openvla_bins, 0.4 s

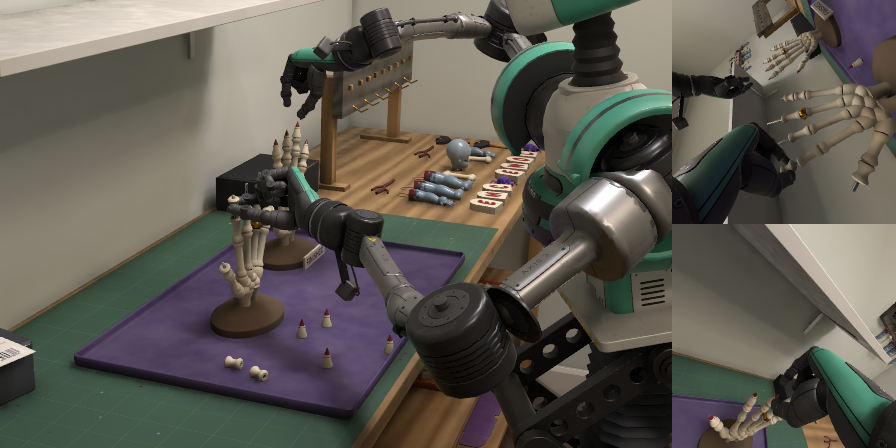R -70 -202 1719, -31 79 53, -67 -58 47, 11, tips 15 29 124, 15 65 125, 6 44 74, -10 40 66, -21 39 60. L -143 -29 1484, -99 -3 13, -13 52 -84, 1, tips 16 -35 125, 16 -57 126, 6 -46 62, -10 -43 55, -22 -42 51. Base. Camera 644, 3 -95 -31

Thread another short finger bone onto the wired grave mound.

128 128 128 128 128 128 28 128 128 128 128 128 128 128 128 128 128 128 128 128 128 128 128 131 129 128 128 128 0 128 129 128 128 127 128 128 128 128 128 128 128 128 128 128 128 128 128
